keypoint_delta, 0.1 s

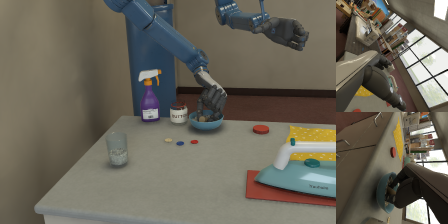R 123 546 1340, -39 73 -56, 82 0 -57, 9, tips 21 45 176, 22 86 178, 10 64 89, -14 60 80, -31 60 72. L 402 218 1350, -43 6 -90, -90 -6 43, 136, tips 21 15 175, 30 -148 177, 6 -149 178, -18 -150 173, -40 -147 146. Camera 1468, -2 36 93, 100 5 0

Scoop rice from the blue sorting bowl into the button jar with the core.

R491490488526527524512527534t504525492i504475491m500500500r500500500l501500500 L500500500499500499499500499
